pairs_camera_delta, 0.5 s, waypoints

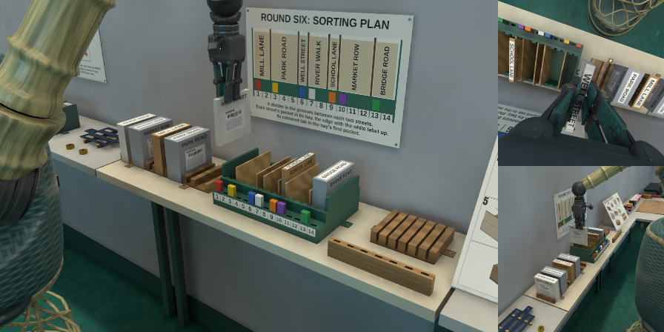R -53 -185 1198, 1 91 40, -77 -25 58, 13. Base. Camera 585, -3 -92 -40

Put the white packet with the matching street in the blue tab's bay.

position x=+96 y=+38 z=-62 rotation rx=-0.3 ry=+0.2 rz=-0.3 grip=-4 | base forward=+0 left=+0 turn_left=+0.0
